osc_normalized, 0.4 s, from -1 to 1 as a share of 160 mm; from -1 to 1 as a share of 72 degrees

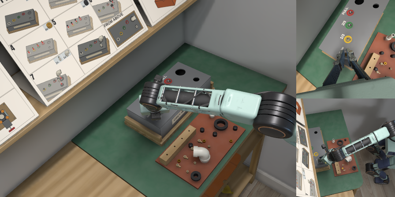R 613 336 920, 47 -24 -85, -45 -90 1, 10. Base. Camera -160 704 1871, 64 -28 -71, -49 -87 -10

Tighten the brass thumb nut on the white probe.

[0.006, 0.003, -0.005, 0.002, 0.005, 0.285, 0.64, 0.000, 0.000, 0.000]
